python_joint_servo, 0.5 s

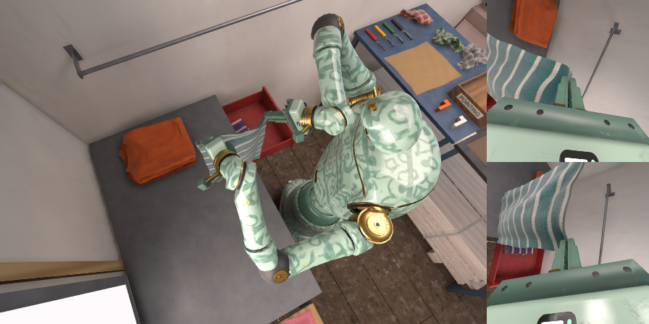R joints 141 13 -88 119 132 -137 74, 406 -38 1325, 84 -20 -51, 49 -11 86, 3. L joints 96 34 -52 96 101 -85 -49, 588 89 1326, 63 -58 -52, 38 -35 86, 3. Torso joints 360. Base. Camera 424 394 1996, 5 -36 -93, -99 -17 1
right.servo_j([2.458, 0.218, -1.529, 2.075, 2.311, -2.384, 1.293])
right.gripper.move(0.003)
left.servo_j([1.668, 0.597, -0.904, 1.673, 1.756, -1.481, -0.846])
left.gripper.move(0.003)
torso.move(0.360)
base.move(0.000, 0.000, 0.000)

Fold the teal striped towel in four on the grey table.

right.servo_j([2.378, 0.170, -1.576, 2.070, 2.321, -2.309, 1.354])
right.gripper.move(0.002)
left.servo_j([1.624, 0.620, -0.966, 1.684, 1.802, -1.537, -0.848])
left.gripper.move(0.002)
